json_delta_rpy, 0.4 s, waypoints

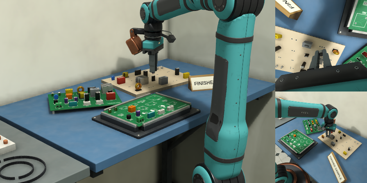R 501 -220 90, 0 -1 -100, -29 96 -1, 12. Base. Camera -585 1161 601, 61 -72 -33, -77 -64 -1

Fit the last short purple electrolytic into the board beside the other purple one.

{"arm": {"position": {"x": -49.9, "y": 76.0, "z": -0.3}, "rotation": {"roll": 0.5, "pitch": -0.2, "yaw": -31.3}, "grip": 0.07}, "base": {"forward": 0.1, "left": 0.0, "turn_left": 0.0}}
